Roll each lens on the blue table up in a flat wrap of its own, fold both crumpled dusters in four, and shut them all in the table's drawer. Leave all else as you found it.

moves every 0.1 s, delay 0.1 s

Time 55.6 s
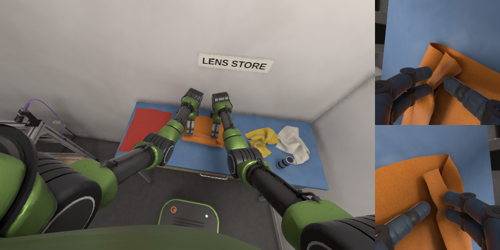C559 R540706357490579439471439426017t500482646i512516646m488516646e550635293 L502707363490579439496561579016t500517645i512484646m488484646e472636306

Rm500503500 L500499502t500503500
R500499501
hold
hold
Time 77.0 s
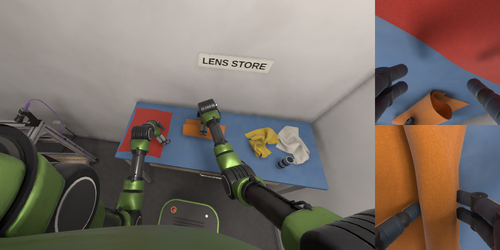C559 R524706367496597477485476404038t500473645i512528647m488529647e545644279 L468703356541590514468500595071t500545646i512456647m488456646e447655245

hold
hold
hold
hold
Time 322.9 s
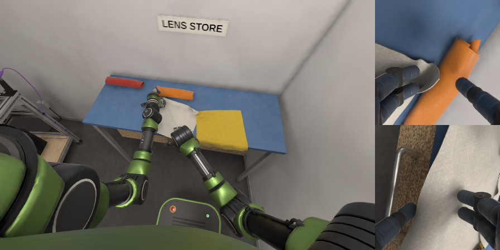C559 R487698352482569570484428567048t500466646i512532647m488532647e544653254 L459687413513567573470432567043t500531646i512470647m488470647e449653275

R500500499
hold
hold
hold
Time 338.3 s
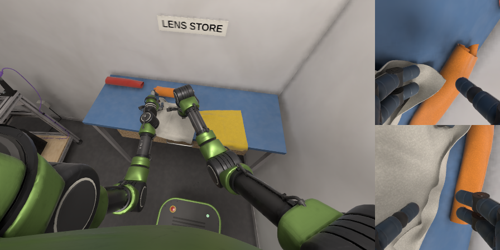C559 R490683392486574566485433572044t500469646i512530647m488530647e531634290 L456687408513565575472430565043t500531646i512471647m488470647e448654269

Li500496501
R499501503
hold
R501499500
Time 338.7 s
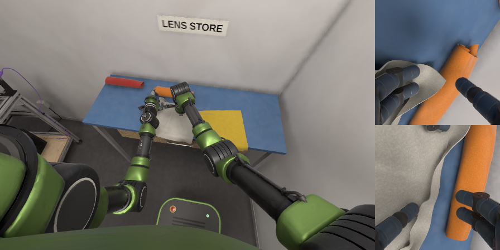C559 R487685398486574565485433573044t500469646i512530647m488530647e529628295 L456687408513564575472430565043t500531646i512471647m488470647e449654269

Li500495501
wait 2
R501498499e500504502 L500498499e500505501
Re500509502 Le500511500
Re500515502 Li500495500e500517500
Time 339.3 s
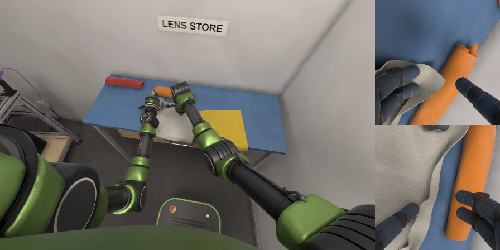C559 R487685398486574566485433573044t500469646i512530647m488530647e529628295 L456686409513564575472430565043t500531646i512470647m488470647e448654269

Re500519502 Le500521500
Re499522502 Le500524500
R500498499500500500500e499523503 Le500526501
R500499499e499524503 L501499499e500527501
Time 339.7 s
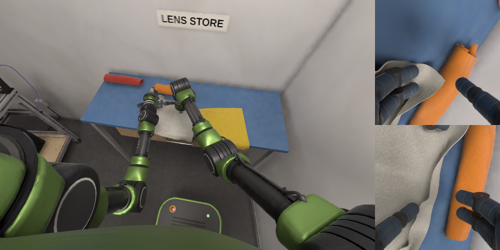C559 R487679398486574565485433573044t500469646i512530647m488530647e529627295 L456680408513564575471430565044t500531646i512470646m488470647e448653268

Re499522504 Li500496501e500526502
Re499520504 Le500523502
R501500499e499516503 Le500519502
Re499512503 L501500499
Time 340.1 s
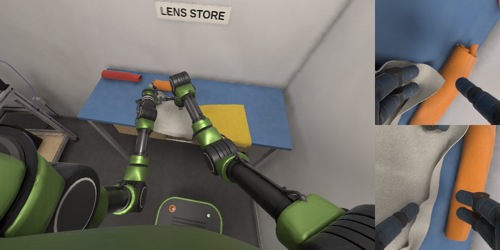C559 R487671398486574565485433573044t500469646i512530647m488530647e528627296 L456672408513564575472430565043t500531646i512470646m488470647e448653269

Li500496501
hold
Li500496501
hold
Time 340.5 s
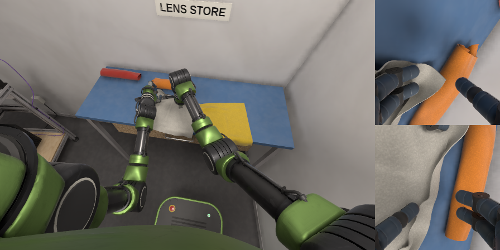C559 R487668398486574565485433573044t500469646i512530647m488530647e528627296 L456669408513564575472430565043t500531646i512470647m488470647e448654269

hold
R500501500499500500500
R498502502498500500500
R496504505497500499500
R494505507496500499500
R494504509495500499500 L500500500501500500500
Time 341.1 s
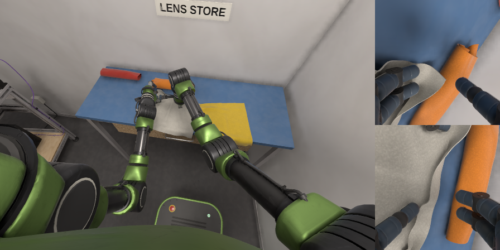C559 R486669399487576564484435574044t500469646i512530647m488530647e528626298 L456669408513564575472430565043t500531646i512470647m488470647e448654269

R495504510494500499500
R496502511
R498500512
R499499512
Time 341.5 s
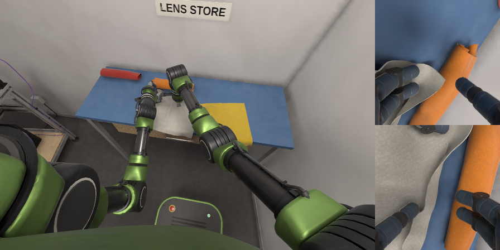C559 R485670402488579560484439578044t500469646i512530647m488530647e525619303 L456669409513564576472429565043t500531646i512470647m488470647e448654269

R500499513
R501499513 Li500496500
R502497513
R504495511
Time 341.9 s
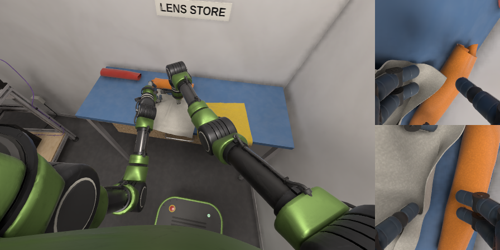C559 R484670407488580559484439578044t500469646i512530647m488530647e524612308 L456669409513564576472429565043t500531646i512470647m488470647e448654269

R506493509
R506492506500500500500 L501500499
R506494503
hold
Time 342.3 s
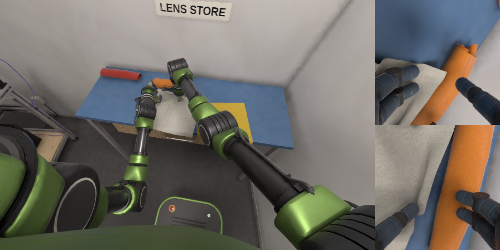C559 R486669410488580559484440578044t500469646i512530647m488530647e524608311 L456669409513564576472429565043t500531646i512470646m488470647e448654269

Li500496501
hold
R501498499
hold
Li500496501
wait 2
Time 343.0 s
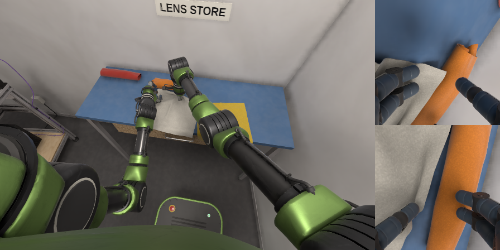C559 R486668410488580559484440578044t500469646i512530647m488530647e524607311 L456669408513564576472429565043t500531646i512470647m488470647e448654269

hold
R502499498
hold
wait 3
R501500497 Li500495501
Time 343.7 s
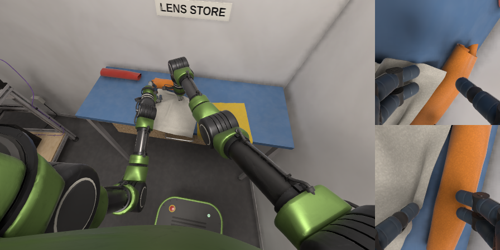C559 R486668410488580559484440578044t500469646i512530647m488530647e524608311 L456669408513564576472429565043t500531646i512470647m488470647e449654269

R502502496500501500500
R503504494500503500500
R505505493500504500500
R508504494500505500500
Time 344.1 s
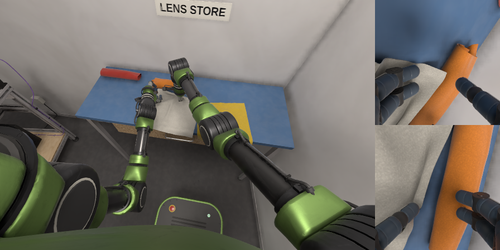C559 R487669409489580559485440578044t500469646i512530647m488530647e525609310 L456669408513564576472429565043t500531646i512470647m488470647e449654269

R511502496501505500500
R513500497501505500500
R514500498501505500500
R514499498501505500500
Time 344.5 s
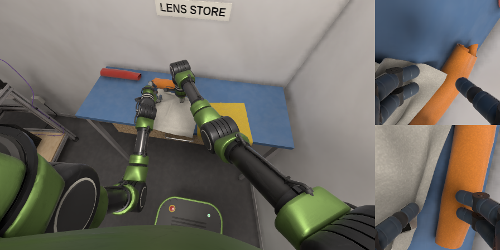C559 R490670408492579560489439579044t500469646i512530647m488530647e526612309 L456669409513564576472429565043t500531646i512470647m488470647e449654269

R514499498501505500500
R513499497501504500500
R513498497501504500500
R513498497
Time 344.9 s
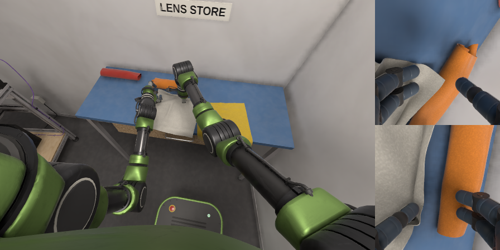C559 R494670408495579561493439579044t500469646i512530647m488530647e528615307 L456669409513564576472429565043t500531646i512470647m488470647e448654269

R514499497 Li500495501
R514499496
R514499496
R513499495
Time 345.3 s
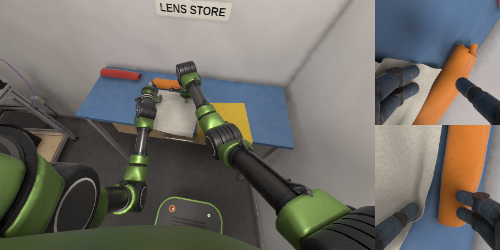C559 R498669407496579562494438578044t500469646i512530647m488530647e530618306 L456669409513564576472429565043t500531646i512470647m488470647e448654269

R512499495
R510498496
R509499496
hold
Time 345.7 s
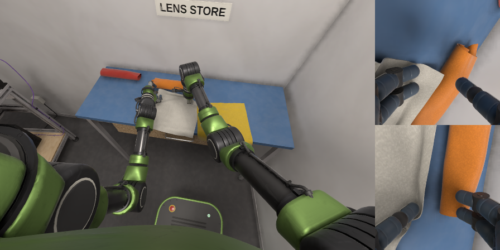C559 R501669406496579562494438578044t500469646i512530647m488530647e532621304 L456669409513564576472429565043t500531646i512470647m488470647e448654269

hold
hold
hold
hold
